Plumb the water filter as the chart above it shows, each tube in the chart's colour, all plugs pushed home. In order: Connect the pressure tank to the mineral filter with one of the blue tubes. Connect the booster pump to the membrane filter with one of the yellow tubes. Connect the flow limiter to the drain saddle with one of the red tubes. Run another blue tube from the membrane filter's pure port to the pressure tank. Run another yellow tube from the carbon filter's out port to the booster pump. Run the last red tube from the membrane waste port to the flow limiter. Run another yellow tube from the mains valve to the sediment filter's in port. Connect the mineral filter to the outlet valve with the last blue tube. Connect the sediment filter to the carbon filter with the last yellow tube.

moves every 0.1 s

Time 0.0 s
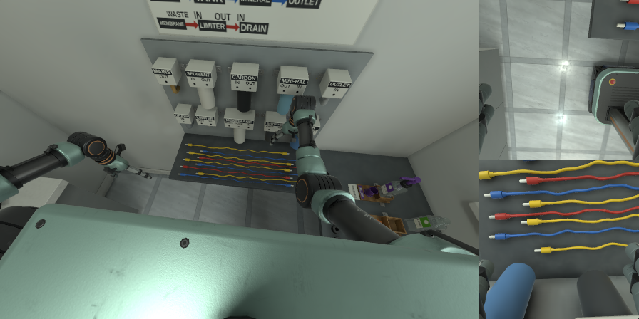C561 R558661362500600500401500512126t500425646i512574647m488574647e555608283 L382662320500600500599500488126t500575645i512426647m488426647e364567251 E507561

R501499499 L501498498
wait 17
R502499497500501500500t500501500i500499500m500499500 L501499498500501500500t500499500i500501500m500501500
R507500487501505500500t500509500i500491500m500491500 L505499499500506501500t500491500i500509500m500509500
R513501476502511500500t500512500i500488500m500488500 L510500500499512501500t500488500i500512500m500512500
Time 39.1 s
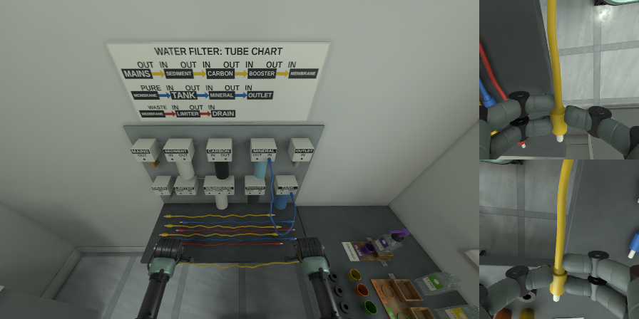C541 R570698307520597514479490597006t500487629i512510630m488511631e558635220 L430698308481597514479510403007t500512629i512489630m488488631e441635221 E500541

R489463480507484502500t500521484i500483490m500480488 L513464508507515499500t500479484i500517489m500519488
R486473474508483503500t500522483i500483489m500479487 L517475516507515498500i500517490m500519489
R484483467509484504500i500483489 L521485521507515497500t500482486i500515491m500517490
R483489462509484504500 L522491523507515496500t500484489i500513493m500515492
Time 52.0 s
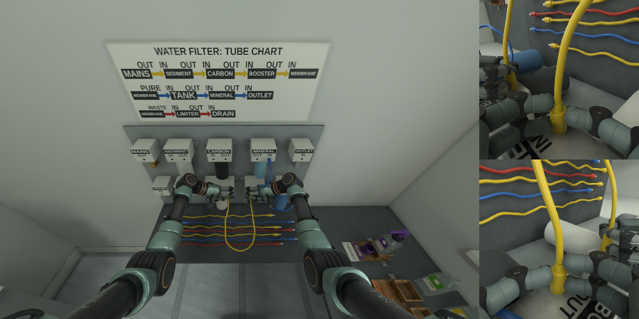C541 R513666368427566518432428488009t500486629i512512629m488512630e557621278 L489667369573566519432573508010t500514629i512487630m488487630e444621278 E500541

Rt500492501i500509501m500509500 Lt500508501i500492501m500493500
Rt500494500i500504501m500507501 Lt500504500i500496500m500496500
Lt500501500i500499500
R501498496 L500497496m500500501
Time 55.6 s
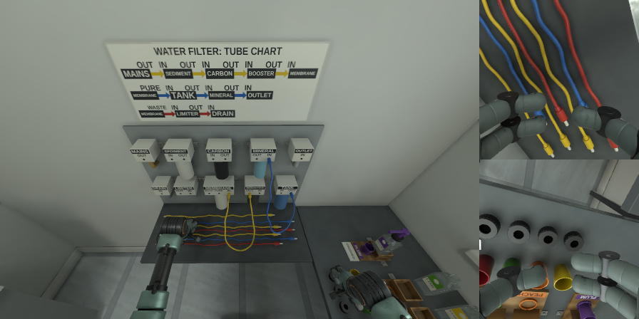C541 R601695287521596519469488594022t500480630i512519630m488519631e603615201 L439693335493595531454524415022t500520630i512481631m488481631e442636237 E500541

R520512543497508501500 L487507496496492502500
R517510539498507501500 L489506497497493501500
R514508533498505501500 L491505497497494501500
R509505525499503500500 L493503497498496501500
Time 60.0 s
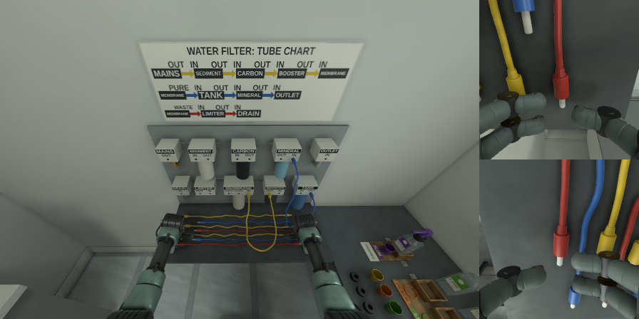C541 R577709330521598507489495599022t500480630i512519630m488519631e563634249 L423709331479598507489505401022t500520630i512481631m488481631e436634249 E500541

hold
hold
R493503501 L504503499
R487507502500499500500 L507506499
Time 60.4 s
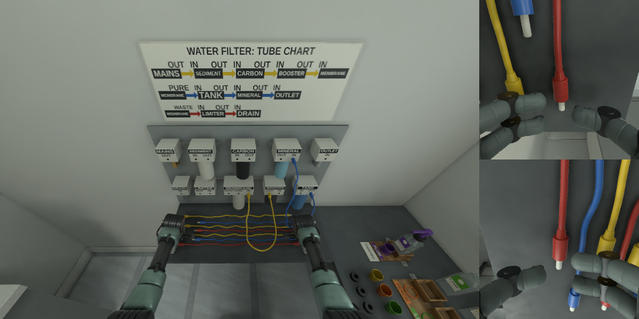C541 R575710331521598507489495599022t500480630i512519630m488519631e563634249 L424710331479598507489504401022t500520630i512481631m488481631e436634250 E500541

R486509501 L508506499
R488508499 L507505499
R493506496 L508506499
R497504493 L508505498
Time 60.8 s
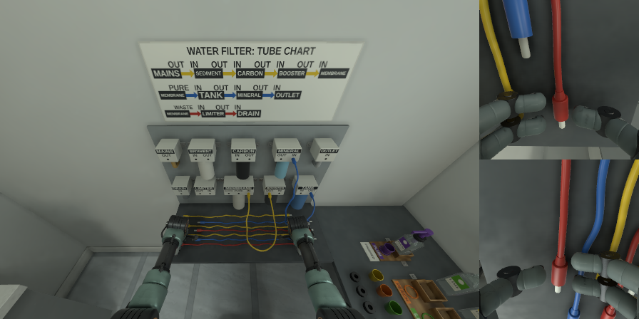C541 R571713330521598507489495599022t500480630i512519630m488519631e559634250 L427713331479598507488504401022t500520630i512481631m488481631e439634250 E500541

R499504490 L505504497
R499503490 L502504496
R499501490 L501504496
R500499491 L500504497
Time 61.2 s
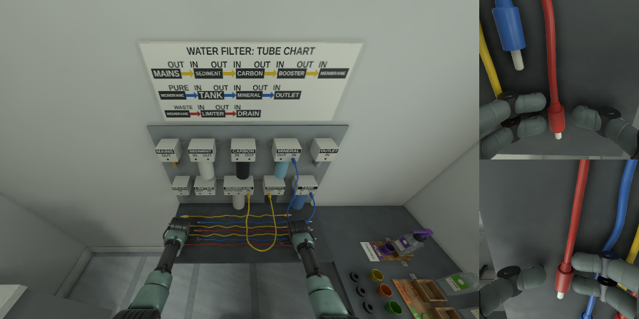C541 R571715327521598507489495599022t500480630i512519630m488519631e559634247 L428715330479598507489505401022t500520630i512481631m488481631e440634250 E500541

R500501494 L500503498
R500502498 L500502498
Li500500501
hold
Rt500505500i500497501m500496500 Lt500496500i500503501m500504500
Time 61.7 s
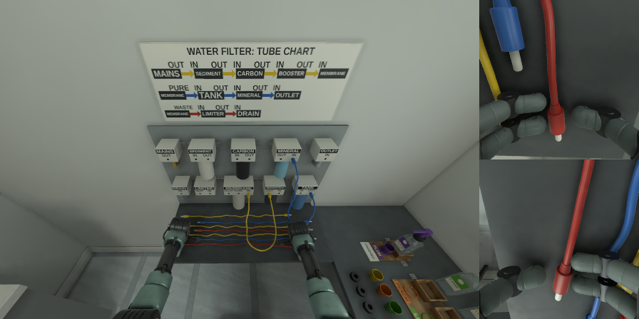C541 R571715326521598507489495599021t500480630i512518630m488519631e559635246 L428715330479598507489505401022t500520630i512481630m488481631e440634250 E500541

R500500499i500496501m500495500 Li500504501m500505500
Rt500505500i500496501m500495500 Lt500496500i500504501m500505500
Rt500503500i500496501m500495500 Lt500497500i500504501m500505500
Rt500503500i500496501m500495500 Lt500497500i500504501m500505500
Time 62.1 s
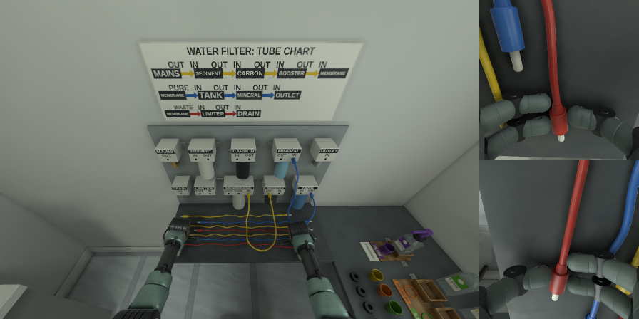C541 R571715326521598507489495599011t500485630i512514630m488513631e559635246 L428715330480598507489505401013t500515629i512485629m488486631e440634250 E500541

Rt500498500i500496501m500495500 Lt500497500i500504501m500505500
Rt500499499i500500501m500499499 Lt500502500i500504501m500499500
Rt500509495i500494497m500493496 Lt500496498i500502500m500504498
Rt500518489i500487493m500487492 Lt500487491i500509495m500512493
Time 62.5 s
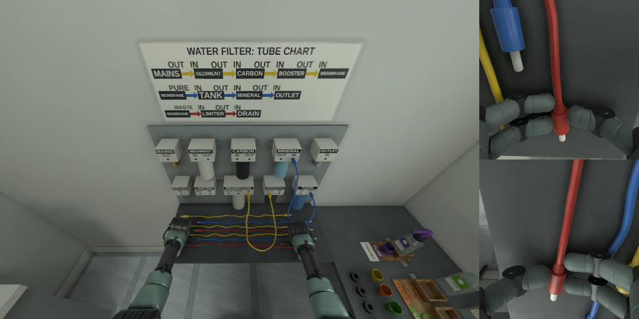C541 R571715326521598507489495599009t500485629i512512630m488511630e559635246 L428715330479598507489505401010t500515630i512488630m488488631e440634250 E500541

Rt500523483i500482489m500482488 Lt500479485i500515491m500518489
Rt500522484m500481488 Lt500479484i500517490m500519488
Rt500520485i500485491m500482489
Rt500517488i500487493m500484491 Lt500479484
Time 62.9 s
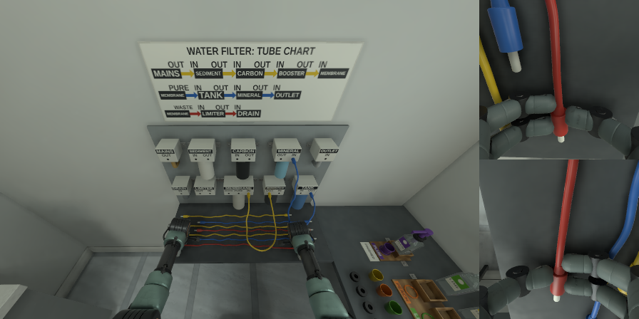C541 R571715326521598507489495599006t500487629i512510629m488511630e559635246 L428715330479598507489505401007t500513629i512490628m488489630e440634250 E500541

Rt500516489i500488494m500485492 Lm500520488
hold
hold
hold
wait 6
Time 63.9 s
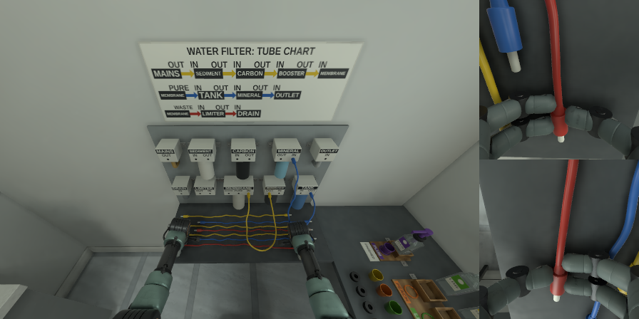C541 R571715326521598507488495599006t500487629i512510629m488511631e559635246 L428715330479598507489505401006t500513629i512490629m488489630e440634250 E500541

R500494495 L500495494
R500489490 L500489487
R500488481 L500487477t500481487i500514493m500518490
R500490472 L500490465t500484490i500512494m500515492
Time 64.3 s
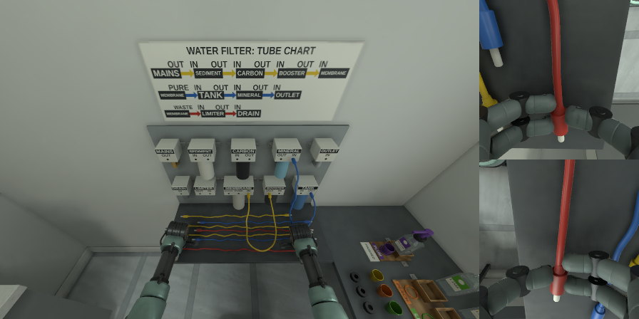C542 R571711320521598507488495599006t500487629i512510630m488511631e559635240 L428712322479598507488505401006t500513629i512490629m488489631e440635243 E500541

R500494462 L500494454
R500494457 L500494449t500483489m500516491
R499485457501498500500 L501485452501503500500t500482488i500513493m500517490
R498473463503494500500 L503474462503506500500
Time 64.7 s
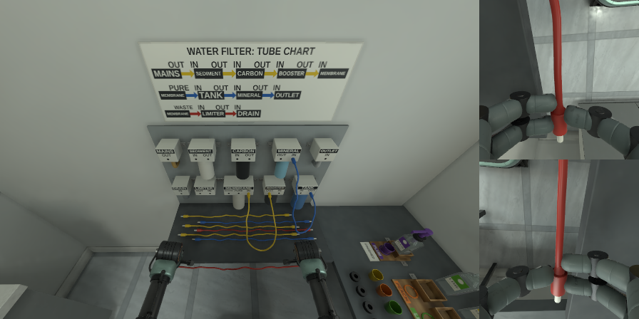C541 R570706303520597509486494599006t500487629i512510630m488511631e558635223 L429707303480598509485506401006t500512630i512490630m488489631e440635222 E500541

R495463476505490500500t500517488i500487492m500484490 L506462476505510500500
R493458489506487500500t500519486i500485491m500482489 L508457491506513500500t500480485i500515490m500519488
R489462499507485502500t500521484i500484490m500480488 L512462503506515499500t500478483i500517489m500521487
R486473505508484503500t500522483i500483489m500480487 L516472510506515498500t500478482m500522486
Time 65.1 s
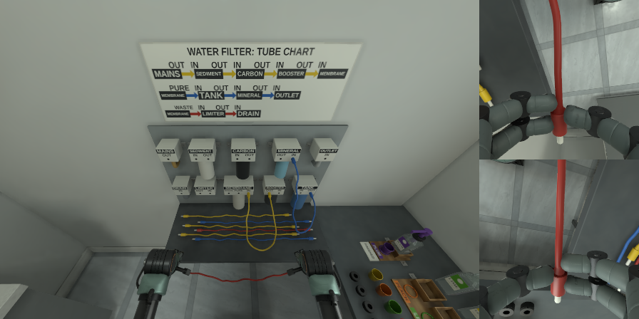C541 R566690300516596522467484593006t500487629i512509630m488511631e556632209 L433691301484596521467515407006t500512630i512490630m488489631e442632210 E500541

R484482508509484503500t500521484i500484490m500480488 L519480515506516497500t500479483m500521487
R483488509509485504500t500518487i500487492m500483490 L520487517506516497500t500482487i500514492m500518490
R482492510509485505500t500517489i500488493m500484491 L520491518507515496500t500483489i500512493m500517491
R481495511509485506500 L521493519507515495500t500483488
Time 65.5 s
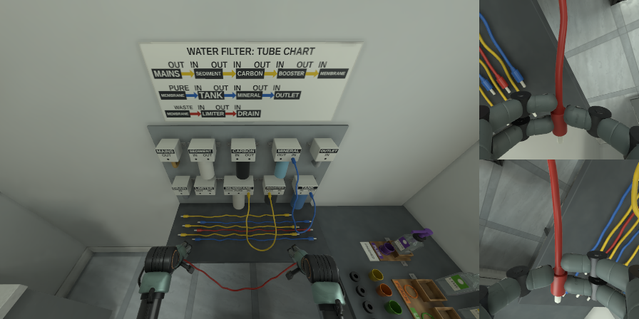C541 R559686304503593537448470580006t500487629i512509630m488511631e554630204 L442685308495594533448526419006t500512630i512490630m488489632e446632209 E500541

R480496512509484507500 L521493520506515495500i500513492m500517490
R479495512508484507500 L521493520506515495500
R478493513508485506500 L521492519506516495500
R476492513508485506500 L521491519505516495500
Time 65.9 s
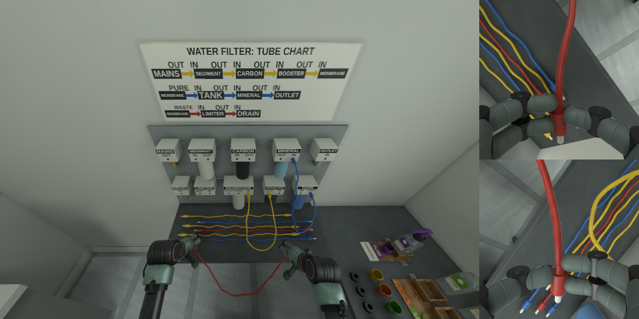C541 R549683310485587547435456562006t500487630i512509630m488511631e556630203 L451682317510591540433536436006t500512630i512490630m488489632e447633213 E500541

R476491512508486506500 L518491517505514496500
R478491511507487506500 L516491515504513496500
R481491510505489505500 L513492511503511496500
R484492508504492504500 L510492509503509497500
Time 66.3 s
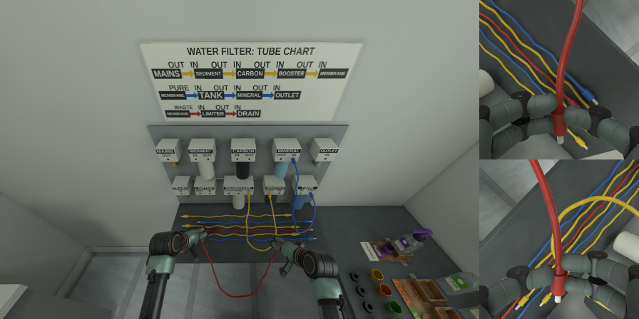C541 R540680315470581550429446545006t500487630i512509630m488511631e555631206 L458679323522588542424543451006t500513630i512491630m488489632e447634219 E500541

R490495504502495502500 L506495505
hold
R499499499 L500499498500500499500
hold
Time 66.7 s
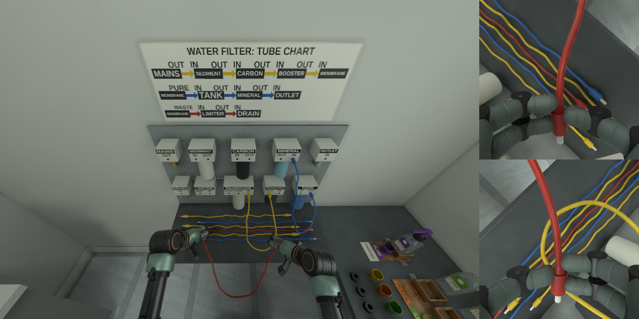C541 R538679316468580550429444543006t500487630i512509630m488511631e554632207 L459678324525587542424544453006t500513630i512491630m488489632e446635220 E500541

hold
hold
B500502500
B501510500
B502522500
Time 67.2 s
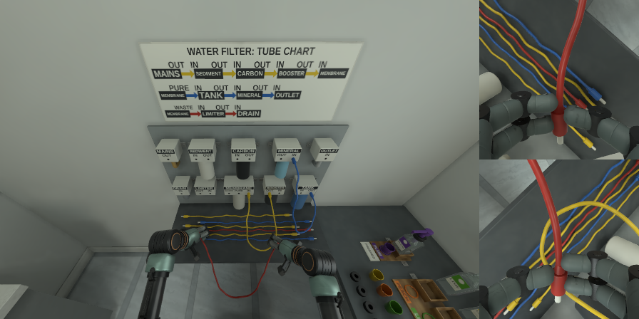C541 R537679316467580550429444543006t500487630i512509630m488511631e553632207 L458678324524587542424544453006t500513630i512491630m488489632e445635220 E500541

B503536500
B505548500
B506556500
B506560500
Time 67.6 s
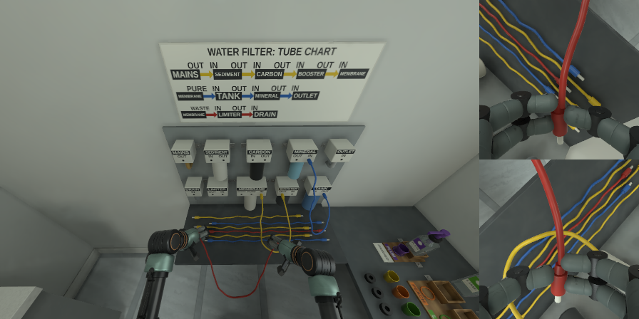C541 R537679316468580550429444543006t500487630i512509630m488511631e553632207 L458678324525587542424545453006t500513630i512491630m488489632e445635220 E500541

B506563500
B505560500
B505552500
B504543500
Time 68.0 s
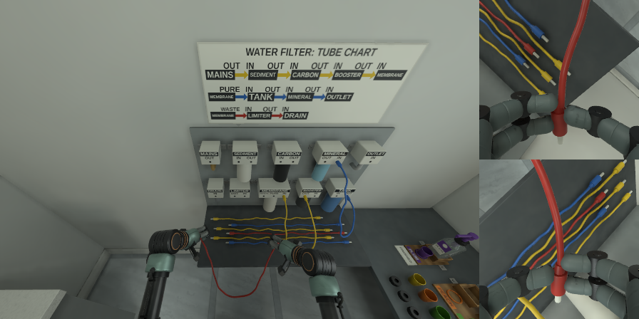C541 R539679316468580550428445543006t500487630i512509630m488511631e556632207 L460678324525587542424545453006t500513630i512491630m488489632e448635220 E500541

B503533501
B502518501
hold
L505498499500500501500
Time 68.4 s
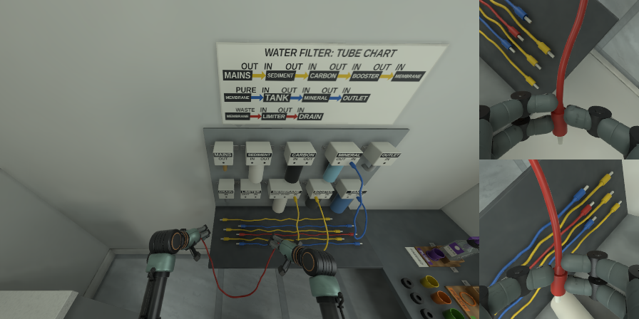C541 R539679316468580550428445543006t500488630i512509630m488511631e557632207 L460678324525587542424545453006t500513630i512491630m488489632e449635220 E500541

hold
hold
hold
hold
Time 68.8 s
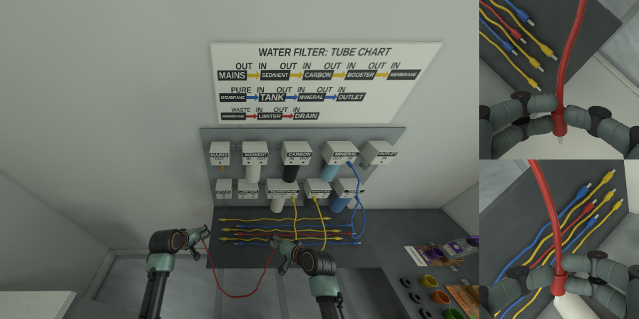C541 R537679316468580550429444543006t500487630i512509630m488511631e554632207 L459678324524587542424544453006t500513630i512491630m488489632e446635220 E500541

hold
R501499499
hold
hold
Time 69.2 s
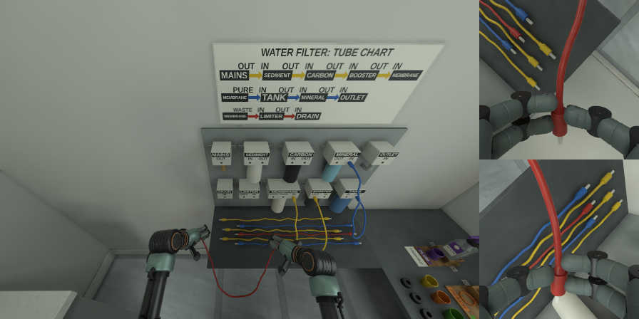C541 R538679316468580550429444543006t500487630i512509630m488511631e554632207 L459678324525587542424544453006t500513630i512491630m488489632e446635220 E500541

hold
hold
hold
hold
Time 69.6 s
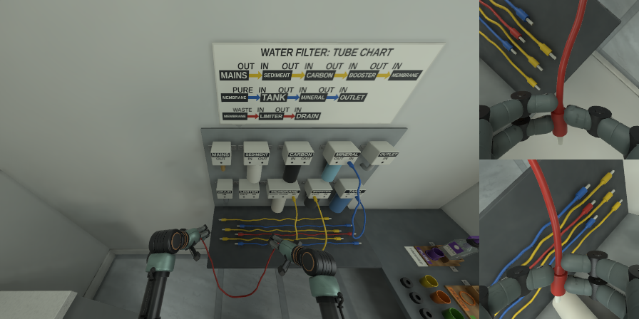C541 R538679316468580550429444543006t500488630i512509630m488511631e555632207 L459678324525587542424544453006t500513630i512491630m488489632e446635220 E500541

hold
hold
hold
hold
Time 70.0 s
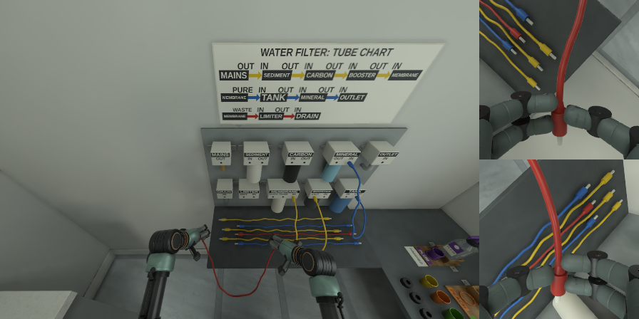C541 R538679316468580550429444543006t500487630i512509630m488511631e554632207 L459678324525587542424544453006t500513630i512491630m488489632e446635220 E500541

hold
hold
R494497506501497502500 L504497505501503499500
R488494513503493504500 L509494511502507498500
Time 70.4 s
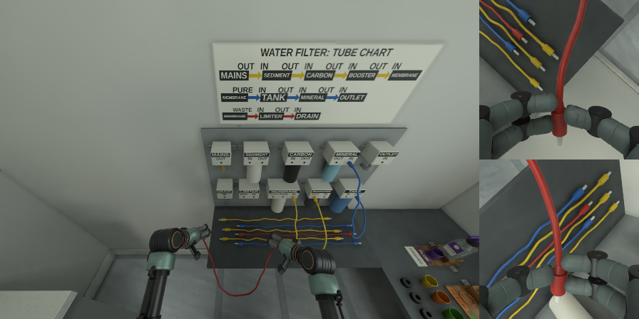C541 R536678318465579550428443540006t500488630i512509630m488511631e554632209 L460677326527587542423545456006t500513630i512491630m488489632e446635222 E500541

R482492519504490505500 L513492516503511497500
R478491523505488507500 L516490518504513495500
R476490524505486508500 L517490519504514494500
R476489523505485508500 L517489518503515494500
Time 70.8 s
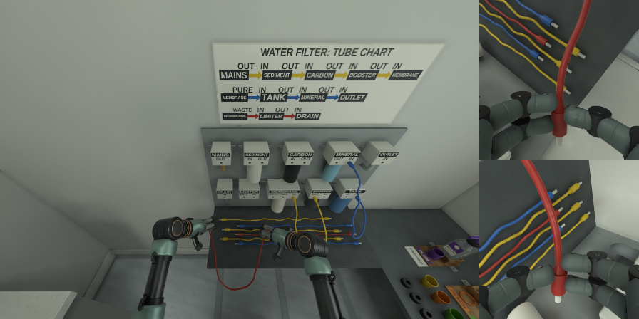C541 R526674328448571547429433522006t500488630i512509630m488511631e555634218 L468673334541582540419553474006t500513630i512491630m488489632e445636230 E500541

R475488521504485509500 L518489515503515494500
R476488519504485509500 L518489512503514494500
R476488517503485510500 L518489511503515494500
R477488516503485509500 L517490510502515494500
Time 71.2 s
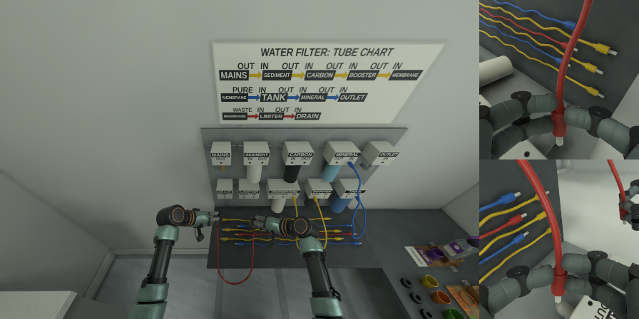C541 R515669336429560537436423503006t500488630i512509630m488511631e556636233 L476669339556577533420560494006t500513630i512491630m488489632e443635240 E500541

R477488520503485509500 L517491513502514494500
R477490524502486509500 L516492517501513494500
R482494527501489507500 L513494521501511495500
R486496528500491505500 L510497524501509496500
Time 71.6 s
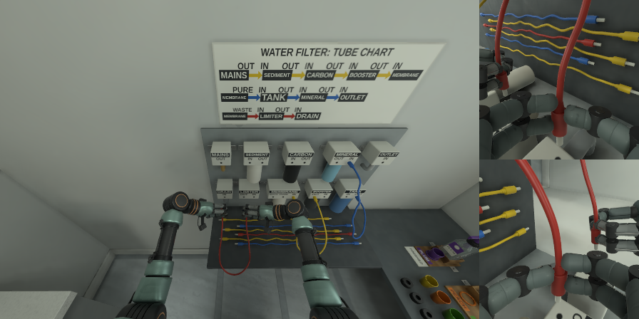C541 R506666346417551524446417490006t500488630i512509630m488511631e555633250 L482666347567571523426566509006t500513630i512491630m488489632e443633252 E500541

R492498524500495503500 L506500522500505498500
R496500519500498502500 L503500518
R499500510 L501499509
hold
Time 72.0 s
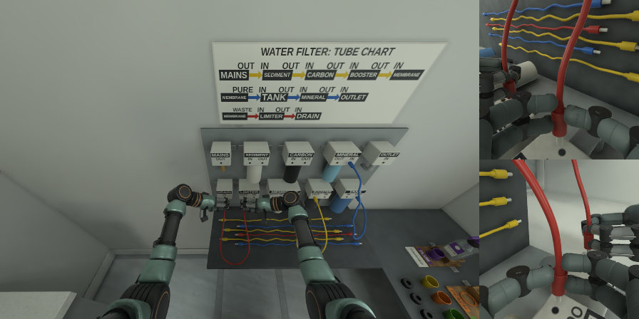C542 R504666353415549521449415488006t500488630i512510630m488511631e555630261 L484667353568570520427567511006t500513630i512491630m488489632e443630261 E500541

hold
hold
hold
hold
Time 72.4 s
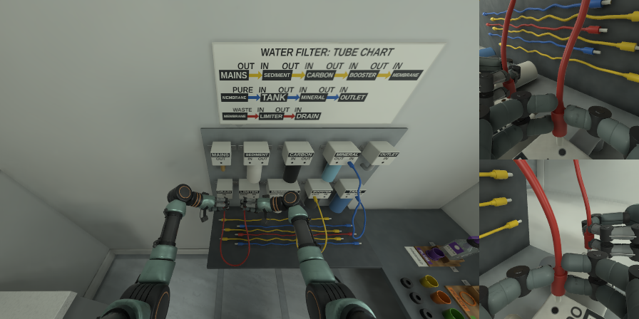C541 R504666353415549521448415488006t500488630i512510630m488511631e555630262 L483667353568570520427567511006t500513630i512491630m488489632e443630262 E500541

hold
L500499499
hold
hold
hold
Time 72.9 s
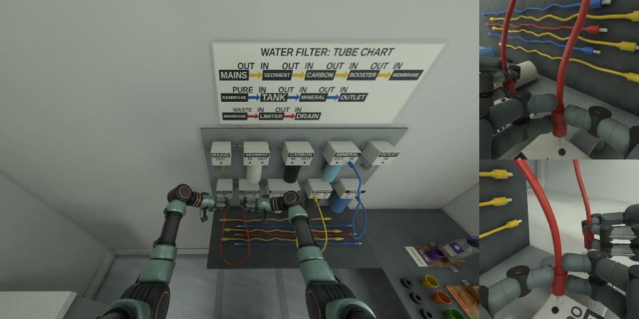C541 R504666353415549521448415488006t500488630i512510630m488511631e555630262 L483667353568570521427567511006t500513630i512491630m488489632e443630261 E500541

hold
hold
hold
hold
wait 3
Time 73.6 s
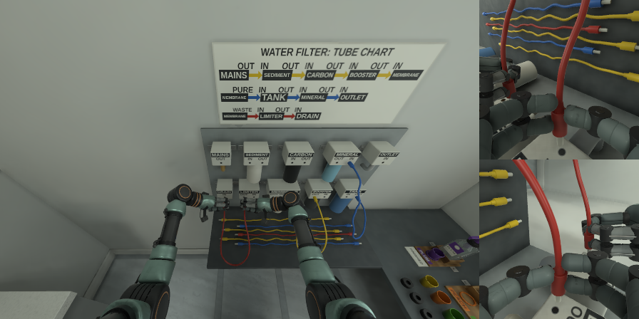C541 R504666353415549521448415488006t500488630i512510630m488511631e555630261 L483667353568571520427567511006t500513630i512491630m488489632e443630261 E500541

hold
R501499501499499500500 L499498502497501499500
R502498504498499500500 L499497504495502499500
R503498506497499500500 L498497506494502500500
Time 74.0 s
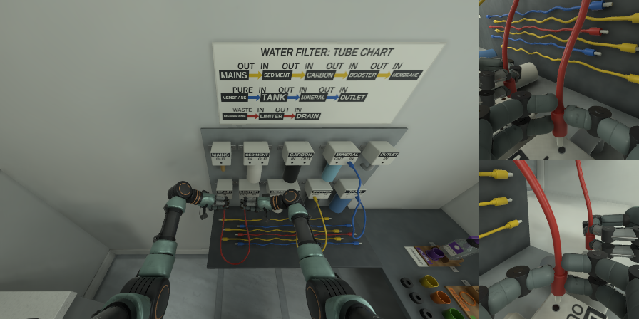C541 R505666355415549519449415489006t500488630i512510630m488511631e556629264 L483666355569571516428568509006t500513630i512491630m488489632e442629265 E500541

R503498505497499500500 L498497506493502500500
R501499505 L499497506
R499499505 L500499505499501500500
R498499504 L501500503
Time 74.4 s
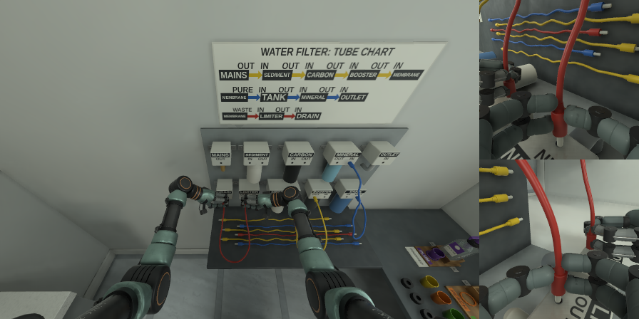C541 R505666357415549517449415491006t500488630i512510630m488511631e556627267 L483666357569571511428569507006t500513630i512491630m488489632e442626270 E500541

R498500503500500500500 L502500503
R498500503 L502500503
R499499504 L501499504
R501498506 L499498507t500481486i500514491m500519489
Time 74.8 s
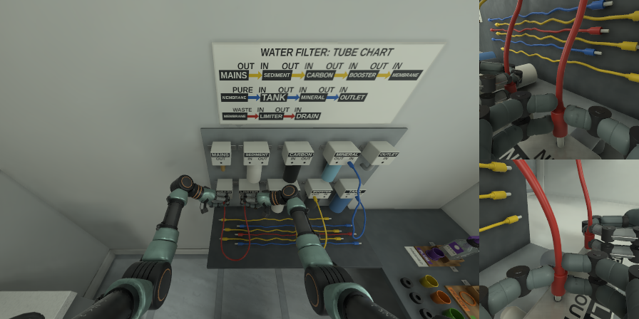C541 R505666359415549517449415491006t500488630i512510631m488511631e556626270 L483667359569571510428569507006t500512630i512490631m488489632e442625273 E500541

R501499507 L499498510t500479483i500516489m500520487
Rt500519486i500485490m500482489 Lt500477482i500518488m500522486
R500500506t500521484i500484489m500480488
Rt500522482i500482488m500479486
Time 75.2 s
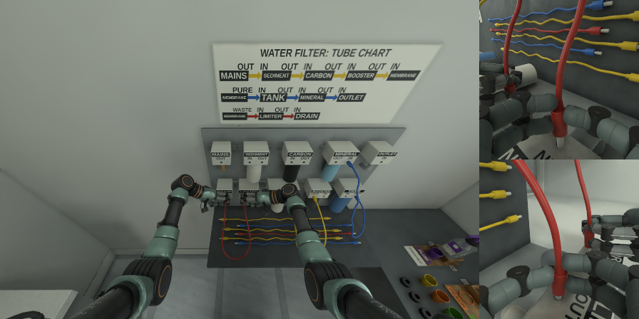C541 R505666361415549517449415491006t500488629i512510630m488511631e556625274 L484667360569571510428569507006t500512630i512490631m488489632e442624276 E500541

hold
hold
R500499505
L498497508500500500500
L498497502499503500500
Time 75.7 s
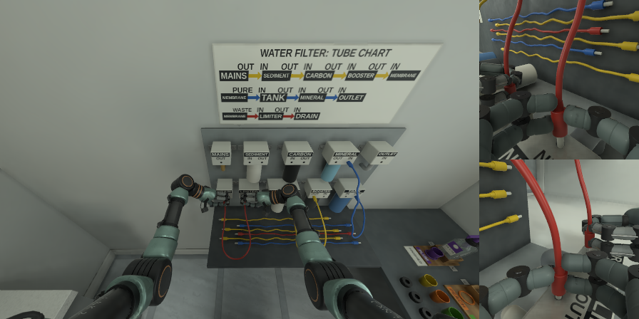C541 R505666361415549517449415491006t500488629i512509630m488511631e556625274 L483667360569571509428569507006t500512630i512490631m488489632e442624276 E500541

L498498497498504500500
L499499491
L500499488t500479483i500517489m500521487
L500498490500501500500t500482486i500514491m500518489
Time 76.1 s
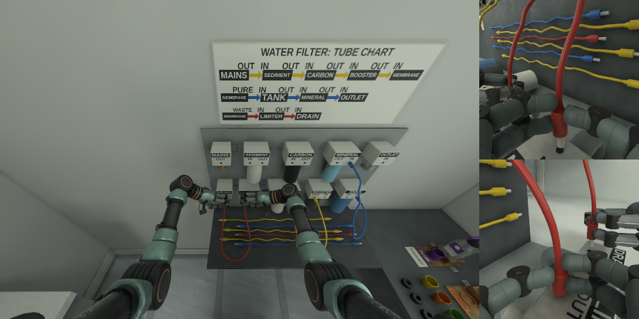C541 R505666360415549517449415491005t500488629i512509630m488512631e556625272 L483666355570572506428569509006t500512630i512491631m488489632e442625272 E500541

Lt500482487m500517490
hold
hold
hold
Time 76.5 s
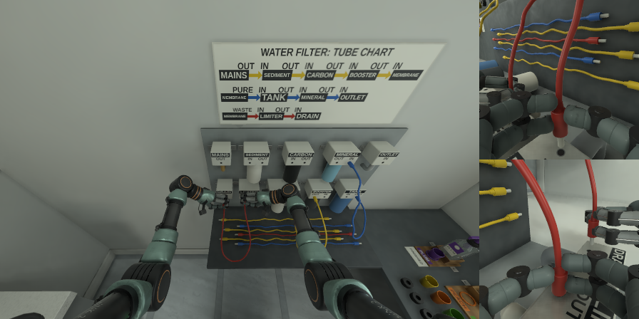C541 R505666361415549517449415491005t500488629i512509630m488512631e556625272 L483666355570572506428569509006t500512630i512490631m488489632e442625272 E500541

hold
hold
hold
L499498500498504500500
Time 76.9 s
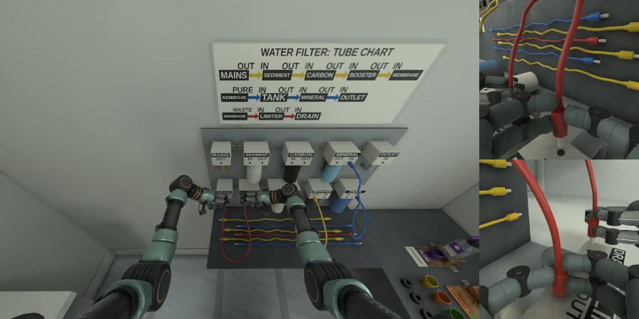C541 R505666361415549517449415491005t500488629i512509630m488511631e556625272 L483666355570572505428569509006t500512630i512490631m488489632e442625272 E500541

L498497502496507500500
L498497505497505500500
L500499506
L502500505
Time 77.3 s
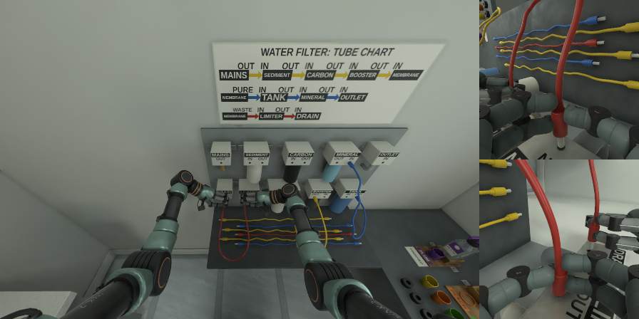C541 R505666361415549517449415491005t500488629i512509630m488511631e556625272 L483666357570572498429570511006t500512630i512490631m488489632e441621278 E500541

L502501504500500501500
L501500504
L501499504
L500499505
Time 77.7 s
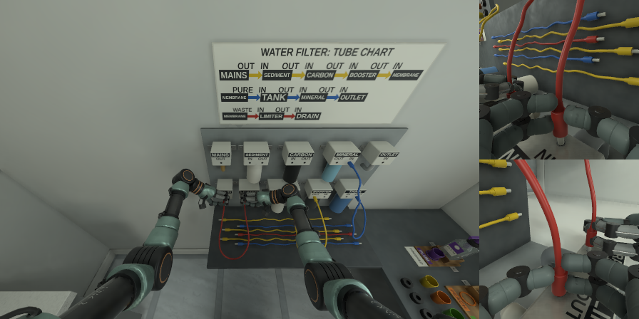C541 R505666361415549517449415491005t500488629i512509630m488511631e556625272 L483666359569572498428569511006t500512630i512490631m488489632e442620280 E500541

L500499506
L500499506t500480485i500515490m500519488
L500499504t500479483i500517488m500521487
Lt500477481i500518487m500522485
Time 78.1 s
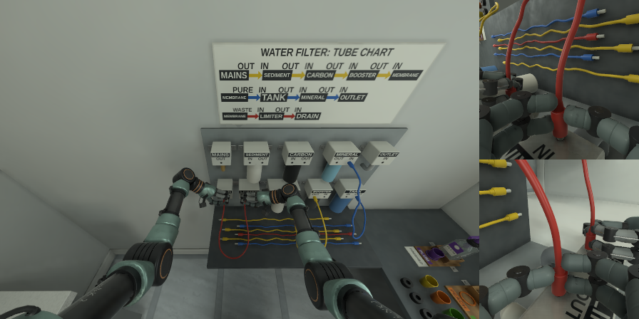C541 R505666361415549517449415491005t500488629i512509630m488511631e556625272 L483666361569572498428569511006t500512630i512490631m488489632e442618282 E500541

hold
hold
R500498503 L500498504
R500498507 L500498507
R500498511 L500498512
